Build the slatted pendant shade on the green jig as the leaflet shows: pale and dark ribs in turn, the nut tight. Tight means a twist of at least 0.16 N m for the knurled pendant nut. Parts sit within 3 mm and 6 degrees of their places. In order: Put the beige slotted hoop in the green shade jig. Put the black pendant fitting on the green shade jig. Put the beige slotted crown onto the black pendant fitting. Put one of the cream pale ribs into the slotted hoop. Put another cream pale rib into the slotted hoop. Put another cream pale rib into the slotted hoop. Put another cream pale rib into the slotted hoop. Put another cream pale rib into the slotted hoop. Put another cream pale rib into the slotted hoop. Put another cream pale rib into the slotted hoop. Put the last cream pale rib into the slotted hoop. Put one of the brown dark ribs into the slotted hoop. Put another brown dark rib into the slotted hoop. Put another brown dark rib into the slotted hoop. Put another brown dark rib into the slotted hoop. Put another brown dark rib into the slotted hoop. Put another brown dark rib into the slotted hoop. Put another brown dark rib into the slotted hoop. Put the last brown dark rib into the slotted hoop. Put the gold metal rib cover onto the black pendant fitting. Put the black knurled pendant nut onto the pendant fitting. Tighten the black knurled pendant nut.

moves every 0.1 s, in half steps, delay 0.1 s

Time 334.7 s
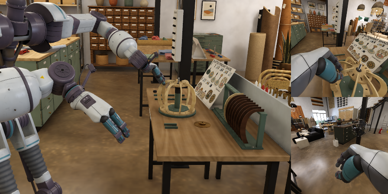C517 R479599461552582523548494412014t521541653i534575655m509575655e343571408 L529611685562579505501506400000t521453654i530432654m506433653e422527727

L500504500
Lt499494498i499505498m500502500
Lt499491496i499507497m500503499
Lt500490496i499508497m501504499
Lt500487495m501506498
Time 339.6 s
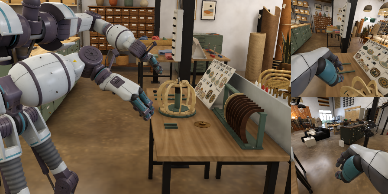C517 R500589486550582528556494417014t521541653i534575655m509575655e371567420 L524599712561579511511506401014t522459653i534425655m509425654e411526748

B508531525
R498500501 B508533526
B509535527
B509536528
B509537529
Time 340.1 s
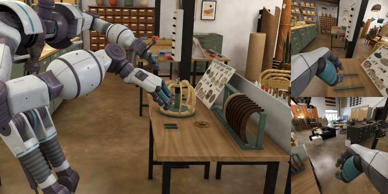C517 R520589517547582533564494423014t521541653i534575655m509575655e401567440 L521599744559579517521506402014t522459653i534425655m509425654e404526770

B509538530
B510539531
B510540532
B510541533
B510541533
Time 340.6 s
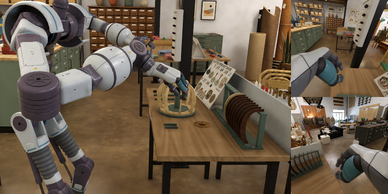C517 R537589549543582537571494430014t521541653i534575655m509575655e424567458 L515599775557579523531505405014t522459653i534425655m509425654e397526787

B510542533
B510542533
B510542533
B510541532
B510541532
